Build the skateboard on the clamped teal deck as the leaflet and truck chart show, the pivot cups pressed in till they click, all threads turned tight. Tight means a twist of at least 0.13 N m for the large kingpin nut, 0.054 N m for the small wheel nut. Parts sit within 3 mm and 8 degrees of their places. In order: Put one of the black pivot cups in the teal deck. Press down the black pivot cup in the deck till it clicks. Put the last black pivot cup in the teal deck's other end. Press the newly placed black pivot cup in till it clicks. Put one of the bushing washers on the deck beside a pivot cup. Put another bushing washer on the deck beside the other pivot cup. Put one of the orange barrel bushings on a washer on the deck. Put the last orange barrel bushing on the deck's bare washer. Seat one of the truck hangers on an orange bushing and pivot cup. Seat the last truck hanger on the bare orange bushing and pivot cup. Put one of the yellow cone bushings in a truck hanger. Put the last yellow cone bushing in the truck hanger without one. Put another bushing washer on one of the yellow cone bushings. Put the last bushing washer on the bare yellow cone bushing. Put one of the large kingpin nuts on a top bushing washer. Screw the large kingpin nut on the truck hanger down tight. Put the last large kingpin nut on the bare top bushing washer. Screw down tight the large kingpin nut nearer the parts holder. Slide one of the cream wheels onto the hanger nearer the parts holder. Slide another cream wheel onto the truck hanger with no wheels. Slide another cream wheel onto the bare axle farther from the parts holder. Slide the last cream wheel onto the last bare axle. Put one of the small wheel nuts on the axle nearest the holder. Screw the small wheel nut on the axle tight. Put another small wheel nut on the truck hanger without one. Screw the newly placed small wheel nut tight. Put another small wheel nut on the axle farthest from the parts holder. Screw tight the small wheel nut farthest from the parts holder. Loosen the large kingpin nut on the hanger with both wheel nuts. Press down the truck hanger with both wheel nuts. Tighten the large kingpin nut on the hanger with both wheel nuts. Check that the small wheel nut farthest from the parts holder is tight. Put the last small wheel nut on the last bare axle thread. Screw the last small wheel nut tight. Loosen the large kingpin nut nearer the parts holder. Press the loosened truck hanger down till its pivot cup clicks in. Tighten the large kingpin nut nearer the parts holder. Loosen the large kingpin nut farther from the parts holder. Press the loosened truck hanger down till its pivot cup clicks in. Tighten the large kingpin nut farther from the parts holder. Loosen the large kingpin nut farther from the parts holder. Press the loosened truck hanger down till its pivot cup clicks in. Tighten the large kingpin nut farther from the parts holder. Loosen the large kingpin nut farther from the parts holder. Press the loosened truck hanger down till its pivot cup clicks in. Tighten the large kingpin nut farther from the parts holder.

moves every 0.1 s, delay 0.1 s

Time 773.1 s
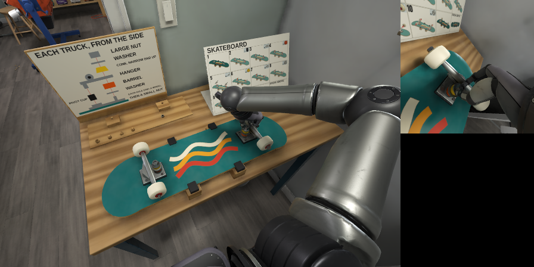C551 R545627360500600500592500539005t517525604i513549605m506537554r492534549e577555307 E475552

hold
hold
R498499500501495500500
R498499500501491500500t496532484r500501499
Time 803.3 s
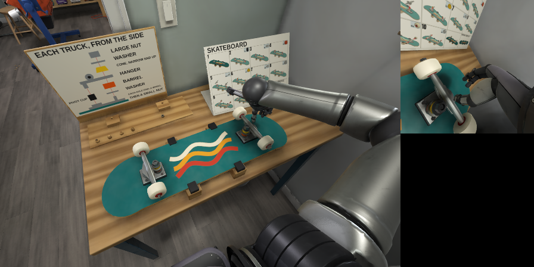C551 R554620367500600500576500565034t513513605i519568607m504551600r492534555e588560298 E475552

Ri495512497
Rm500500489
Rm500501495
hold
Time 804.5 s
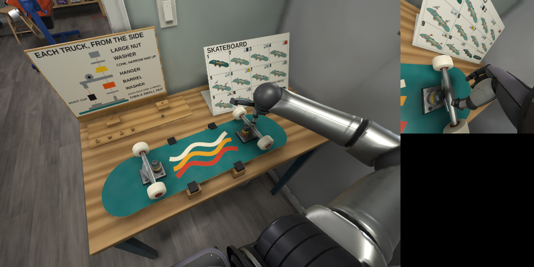C551 R551620365500600499539501592032t513508605i512568605m505537563r492534555e596575289 E475552

R492499495500458500500i500495500
R492499494500459500500t500502500
R492499495500459500500t500499500i500499500
R492499495501459500500t500509498i501490498m500500498r500500499
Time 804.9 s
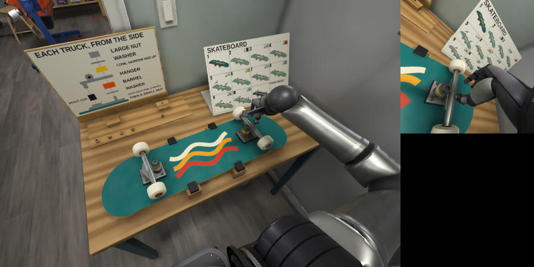C551 R549620363500600499491501600017t513519605i513560605m506537563r492534555e598587282 E475552

R492499495501458500500t500501500i500499500m500500499r500500501
R492499495501458500500t501510498i501490498m500500499r500500499
R492500495500459500500t500497501i500504501m500500501r500500501
R493503496500463500500
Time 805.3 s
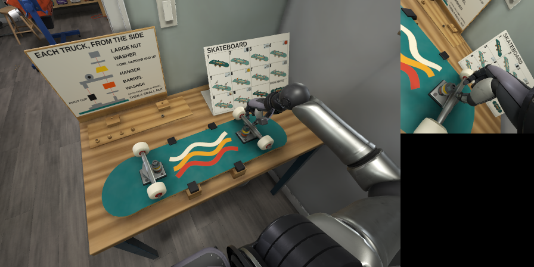C551 R546620362500600500447500585011t513523604i513555605m506537562r492534555e598588280 E475552

R494506497501469500500e499484510
R496506498501479500500
R497503498
hold
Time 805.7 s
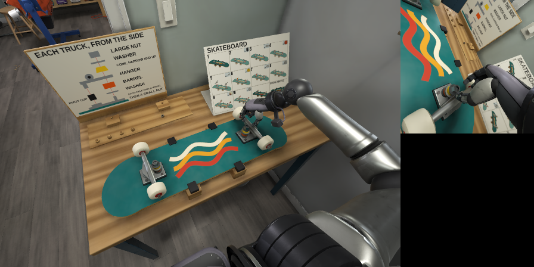C551 R544622361500600500419500559015t513521605i513559605m506537562r492534556e598584283 E475552

hold
hold
R498504500500492500500
R498509500500486500500
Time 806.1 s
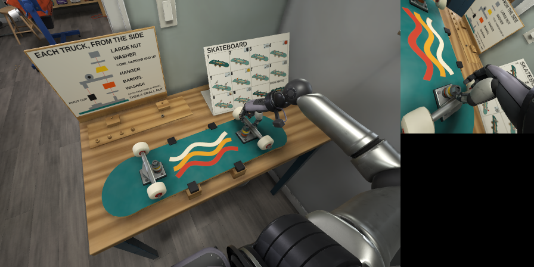C551 R544622361500600500417499556015t513520605i513559605m506537562r492534556e598583283 E475552

R498512500500486500500
R499512500
R499509500
hold
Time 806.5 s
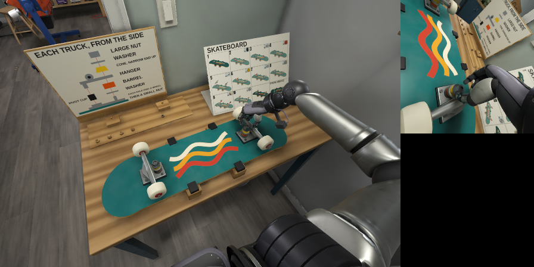C551 R544626361500600500410500544015t513520605i513559605m506537562r492534556e597581285 E475552

hold
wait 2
Rt500507500i499496500
R499500499500501499500
R499500499500502499500i500495500
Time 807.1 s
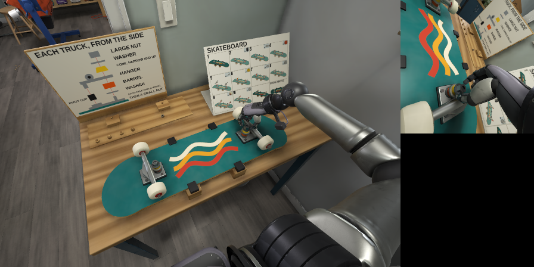C551 R544627361499600500410499544014t513521605i513558605m506537562r492534556e597580286 E475552

R499500499500502500500t500504500i501495500
R499499499500502500500t500500499i501495500
R499499500500505500500i500495500
R499500500500522500500t501505499i500497499
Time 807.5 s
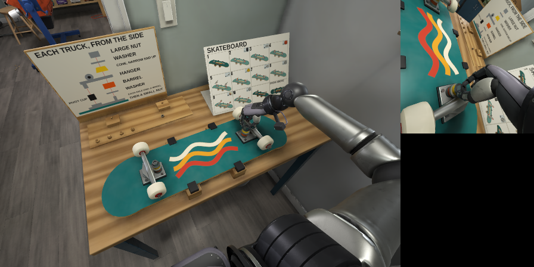C551 R544627361500600500411500546007t512526605i513553606m506537562r492534556e597581285 E475552

R499500499500542500500t501512497i501493497m500500498r500500498
R500500499500558500500t502517495i502489495m500500497
R500499499500565500500t502517495i502487496r500500497e502510490
R499499500501568500500t503514495i502486495m500500497
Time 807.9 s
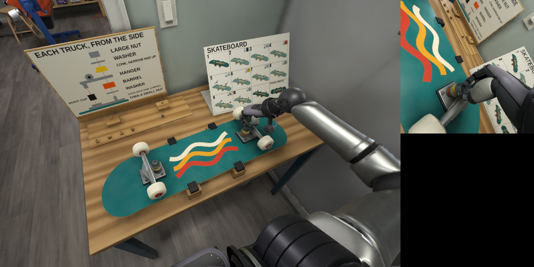C551 R544627360501600499434501575005t511528604i513552605m506537561r492534554e598585281 E475552

R499498501501570500500t503513496m500500497r500500498
R499499501502571500500r500500498
R500499500502572500500m500500497r500500498
R500499500502573500500
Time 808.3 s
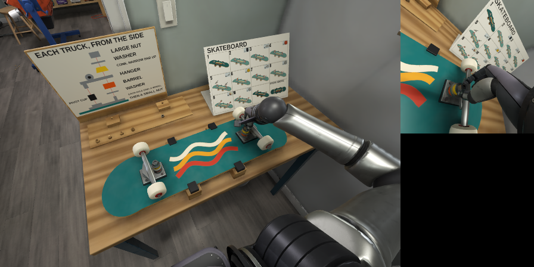C551 R544627360500600498506502600004t512528604i513552605m506537558r492534552e597580285 E475552

R500499500501573499500m500500497r500500498
R500499500501572499500
R499499500501572499500e445469543
R499499500501572500500t501515495m500501498r500501498
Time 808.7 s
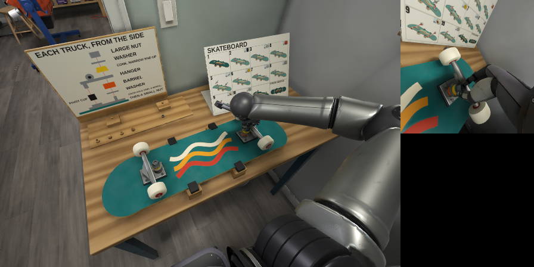C551 R545627360500600499578501563005t513527605i513551605m506537555r492534550e584558303 E475552

R499499499500572500500
R499499499500572500500
R499499499500569500500e463498519
R499499499500551500500i502488496r500501499
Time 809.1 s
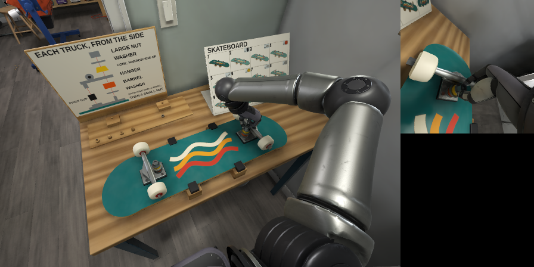C551 R545627360500600500599500486005t512527605i513551605m506538553r492535548e568554313 E475552

R499498499500529500500
hold
hold
hold
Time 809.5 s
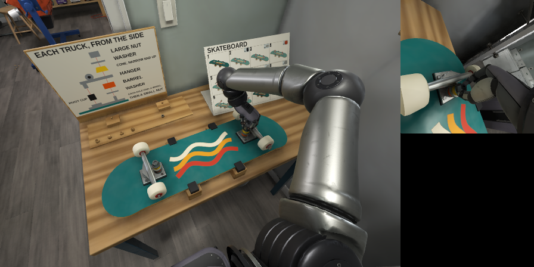C551 R544627360500600500583499444005t511527604i513552605m506538553r492536547e561553316 E475552

hold
R500499499500499500500t502508498i501493498e498495499
R500498499500494500500t500501500i500499500e497491498
R500498499500475500500t500499500i500501500
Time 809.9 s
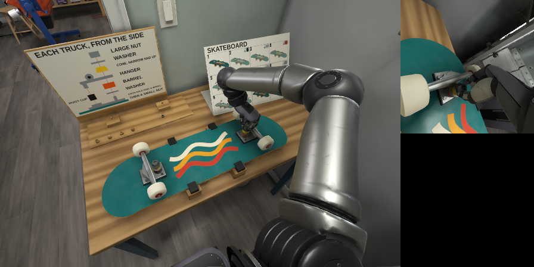C551 R544627360500600500583499444006t511527604i513552605m506538553r492536547e561553316 E475552

R500498499500454500500t500497500i500503500
R500498499500438500500t500496500i500503500
R500498498500432500500t500494500i500505500m500500502r500499502
R499499498500430500500m500499505r500499504e541494473
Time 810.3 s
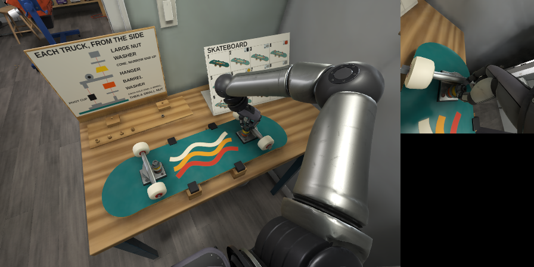C551 R545627361500600500600500492011t512523605i513555605m506538553r492536547e563548313 E475552

R499499498500429500500t501496499m500498506r500498505
R499499499500429500500t501499500m499499506r500499505
R499499500500431500500m499500505r500499504
R497499499501438500500m500500502r500500503e548524460
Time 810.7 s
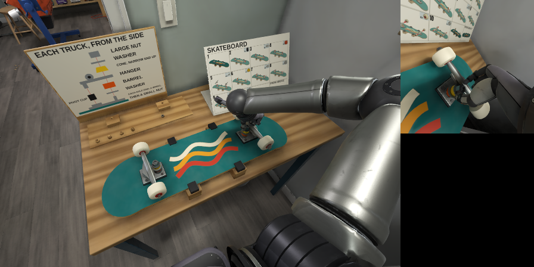C551 R545627361500600499575500567016t512519604i513559605m505536559r492534553e577547304 E475552

R496500499501446500500t500501500m500500502r500500502e524496469
R496500499501451500500e496462480
R498499500500449500500e476439487
R500499499499443500500m500500501e465439493
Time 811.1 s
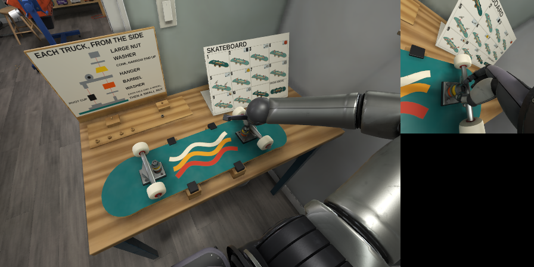C551 R543627361500600500520500598016t512520605i513559605m505536562r492534555e587547293 E475552

R501499499500441500500
R502498501501443501500
R499496502502445501500
R496496502501441501500
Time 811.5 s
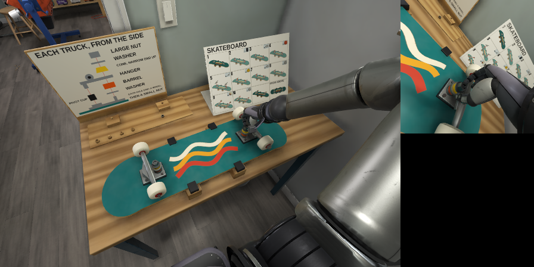C551 R545627361501600500456500590015t512520605i513559605m505536562r492534555e573529294 E475552

R495498499499439501500e467510530
R498500497498454501500
hold
R500499497499491500500
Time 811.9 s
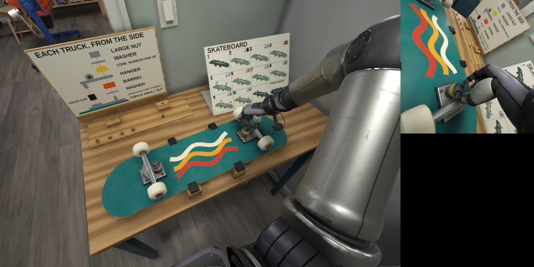C551 R544627361500600500412500548015t512520605i513559605m505536562r492534555e558527303 E475552

hold
hold
hold
R499501500500501500500t500506500i499495500
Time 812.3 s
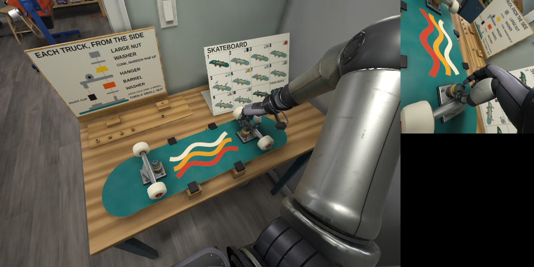C551 R544627361500600500410500544015t512520605i513559605m505536562r492534555e558528304 E475552

R498501500
R498501500500502500500i500495500
R498500499500502500500t500505500i501494500
R499499499500503500500t501500500i501495500
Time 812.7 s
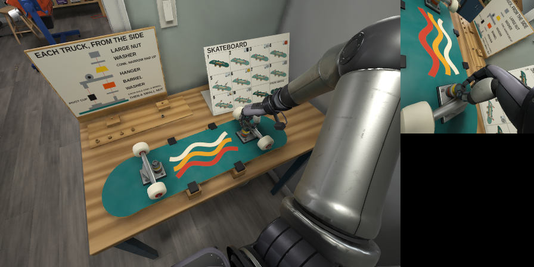C551 R544627361500600500411500545008t512525605i513554605m505536562r492534555e558528304 E475552

R499499499501505500500t500500499i500495500
R499499499501516500500t501507498i501494498
R499499499500530500500t502520493i503484493m500500498r500500498
R500499500500542500500t504530488i505475487m500500497e514490482
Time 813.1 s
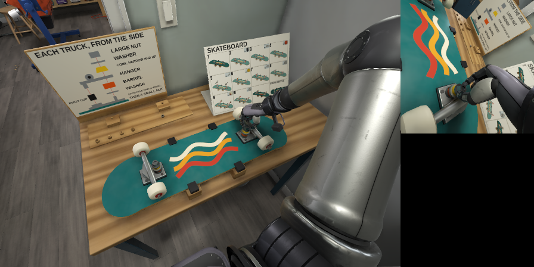C551 R544627361500600500416500554006t512525604i513550606m505536562r492534555e558528303 E475552

R500499500500548500500t505532485i505473485r500500497
R500499499500548500500i504474486m500500497
R500499498499545500500m500500497r500500498e570530471
R499499498499545500500r500500498e558534480
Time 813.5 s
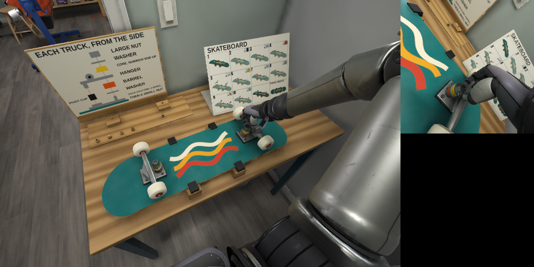C551 R544627361500600501456499590004t511526604i514549605m505536559r492534552e567526297 E475552

R499499499500547500500t506530486m500500497r500500498e524520496
R499499499501550499500e493503510
R499499499501552499500m500500497r500500498
R499499499501552499500e474497523
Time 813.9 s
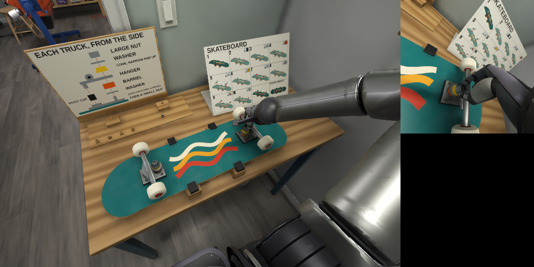C551 R544627361500600499508501600003t510528604i514550605m505537556r492534550e579533293 E475552

R499499499501552500500
R499499499501551500500t509529486m500501499r500501498
R499499499500551500500
R499499499500551500500
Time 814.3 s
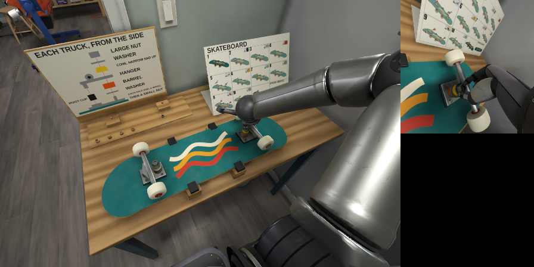C551 R544627361500600500563500578004t510527604i514550605m505537554r492534548e570533300 E475552

R499499499500552500500
R498499499500552500500t508530486i504473486m500501499r500501500e472510522
R498499499499551500500
R498499499499551500500
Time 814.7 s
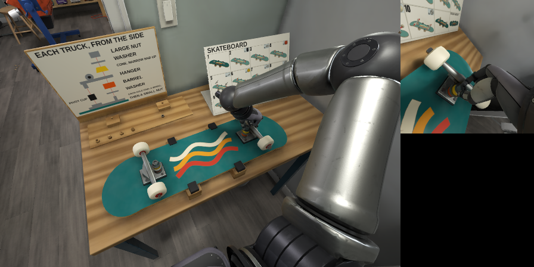C551 R544627360500600500596500529004t511527604i514550605m505538553r492535547e560534308 E475552

R498499499500551500500e481518517
R498499500500551500500
R498499500500551500500
R498499500500541500500
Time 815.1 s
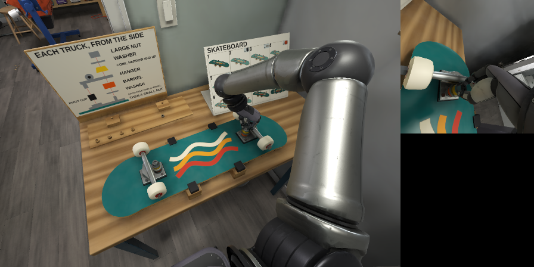C551 R544627360500600500595500470004t511528604i514550605m505538552r492536547e553540314 E475552

R498499500500525500500t509529486r500501499
hold
hold
hold
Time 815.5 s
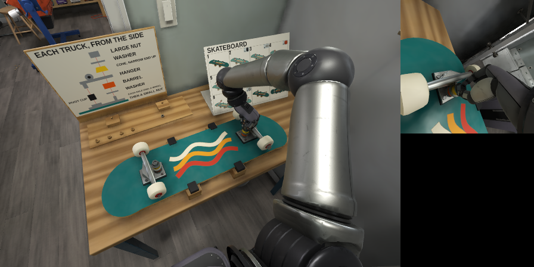C551 R544627360500600499583499444005t514528604i514551605m505538552r492536547e550543316 E475552

hold
R500499501501495500500t503521492i503480491e505500499
R500499501501490500500t501506498i501494498
R500499501500487500500t499499500i500501500
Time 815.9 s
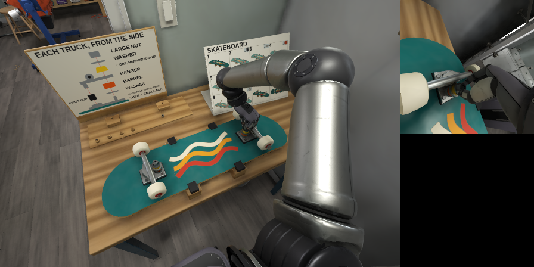C551 R544627360501600500584499445005t515528604i514551605m505538552r492537546e550544316 E475552

R500499501500485501500t500498500i500502500
R500499500500485501500t499496500i500502500
R500499499500482500500t500495500i500503500
R500498499501469500500t499494500i500505499m500499504r500499504e509488491
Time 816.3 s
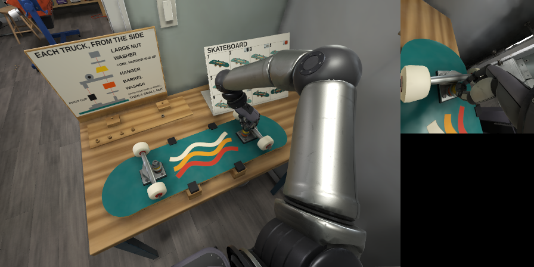C551 R544627360500600500591500459009t515525604i513555606m505538552r492537546e551542315 E475552

R500498500501454500500m500498506
R500498499500442500500t498498500i499502500m500500506r500499504e523482481
R500499499500437500500m500500505r500499505
R499499499500435500500m500500504e533486476
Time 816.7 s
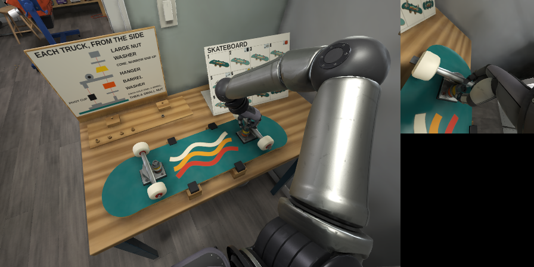C551 R544627361500600500600500510016t513520604i513559605m505537558r492535550e555537311 E475552

R499499499500435500500r500499504
R499499499500435500500
R499500498500435500500m500500501e541497469
R498499498500435500500
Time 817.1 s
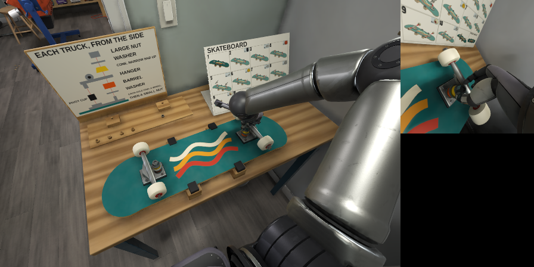C551 R544627361500600500566500575015t513520604i513559606m505537561r492534555e566533303 E475552

R498500498501439500500e522493474
R498499499501456500500
hold
hold
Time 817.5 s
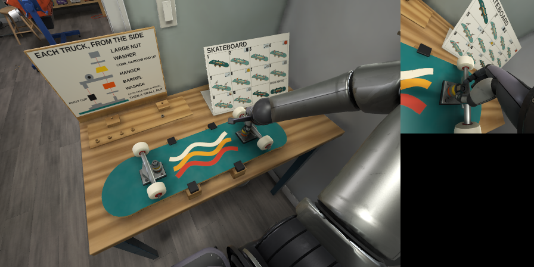C551 R544627361500600500509500600015t513520604i513559606m505537562r492534555e575531295 E475552

R499499500500498500500
hold
hold
hold
R500500499500501500500t500505500i500494500
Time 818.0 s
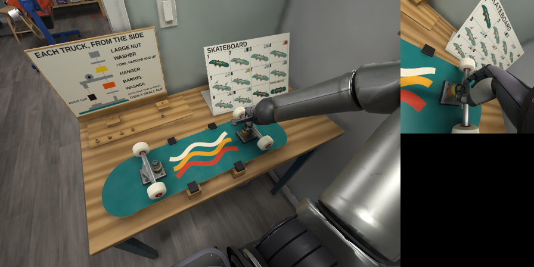C551 R544627361500600500505500600015t513520604i513559606m505537562r492534555e575530294 E475552

R500501500500502500500
Ri500494500
R499500500500502500500t500504500i501493500
R499499499500502500500t500499500i501494500
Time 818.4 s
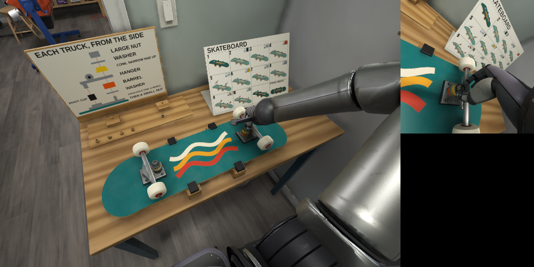C551 R544627361500600500506500600008t513524604i513553606m506537562r492534555e575531294 E475552

R499499499500504500500
R499500499500513500500t501511497i502488496m500500499r500500499
R499500499500523500500t502522492i504477489m500500497r500500497
R499500499500532500500t504530487i506470483
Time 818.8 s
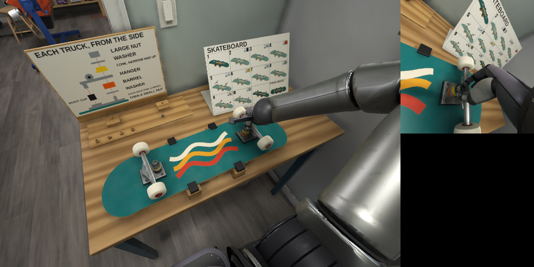C551 R544627361500600500515500599006t512525604i513550606m506537561r492534555e575531294 E475552

R499499498500535500500m500500497
R499499498500527499500t505530487m500500497r500500498
Rt507530487r500500498
Rm500500497r500500498
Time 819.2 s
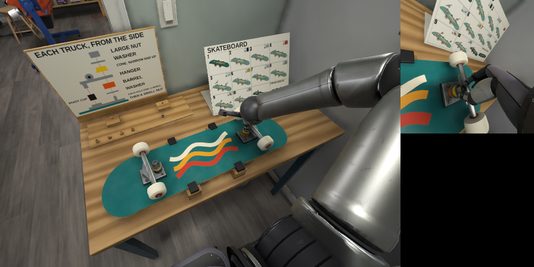C551 R544627361500600500548500588004t508526604i514549605m506537558r492534552e571532298 E475552

hold
Rt510529486m500500498r500500498
Rm500500498
R500499498500504500500
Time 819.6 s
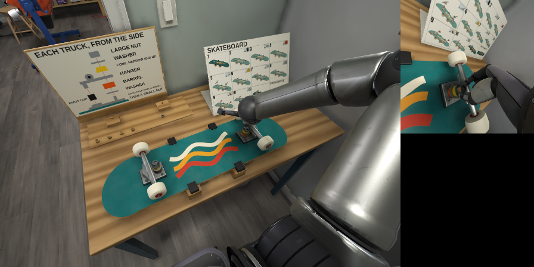C551 R544627361500600500550500587004t509526604i514549605m506537555r492534549e570532299 E475552

R500499498500511500500t510529486m500501498r500501498
R500499498500518500500
R499499498500522500500
R499499498500519500500
